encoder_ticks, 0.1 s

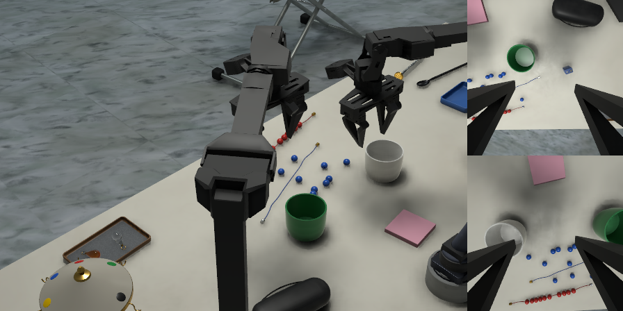R joints 61 23 69 2 89 58, 282 -58 169, -4 1 -100, -4 100 1, 66. L joints 49 4 77 2 101 48, 301 186 267, -4 0 -100, 2 100 0, 66. Camera -512 867 1047, 64 -47 -61, -61 -79 -5
2739,2304,2838,2074,3057,2709,66,2603,2095,2921,2068,3192,2594,66

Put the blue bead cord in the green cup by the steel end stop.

2739,2304,2838,2074,3057,2709,66,2603,2095,2921,2068,3192,2594,64
